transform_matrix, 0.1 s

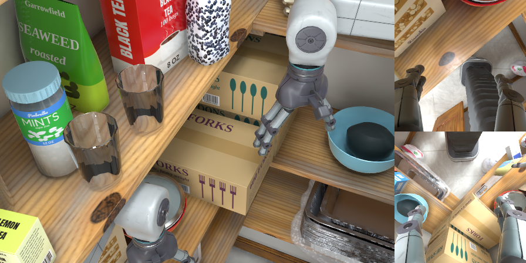R 486 -60 1250, 0 0 -100, 0 100 0, 126, tips 0 -75 146, 12 74 147, -12 74 147. L 406 259 1040, 0 0 -100, 0 -100 0, 126, tips 0 75 145, 12 -74 147, -12 -74 147. Camera -56 301 1877, 69 -21 -70, -33 -94 -4
right matrix: -1.000 0.000 -0.001 0.486 0.000 1.000 -0.001 -0.060 0.001 -0.001 -1.000 1.250; gripper: 0.126; thumb: 0.000 -0.075 0.146; index: 0.012 0.074 0.147; middle: -0.012 0.074 0.147
left matrix: 1.000 0.000 -0.001 0.406 0.000 -1.000 -0.001 0.259 -0.001 0.001 -1.000 1.040; gripper: 0.126; thumb: 0.000 0.075 0.145; index: 0.012 -0.074 0.147; middle: -0.012 -0.074 0.147

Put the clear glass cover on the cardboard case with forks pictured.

left matrix: 1.000 0.000 -0.001 0.406 0.000 -1.000 -0.001 0.259 -0.001 0.001 -1.000 1.041
